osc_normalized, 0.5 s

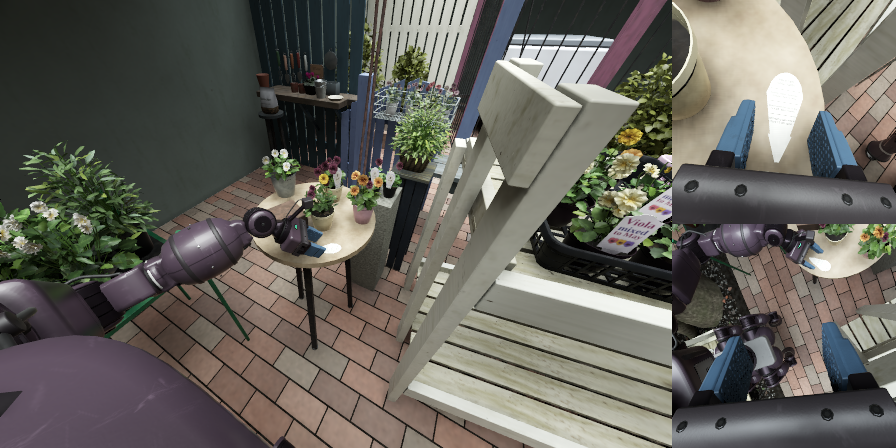R 559 89 1286, -4 51 -86, 96 -22 -17, 66. L 631 301 769, 51 -61 -61, -77 -64 0, 51. Camera 272 41 1240, 65 36 -67, 48 -88 0

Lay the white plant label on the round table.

[0.000, 0.000, 0.000, 0.000, 0.000, 0.000, -0.40, -0.073, 0.091, 0.397, 0.000, 0.000, 0.000, -0.23]
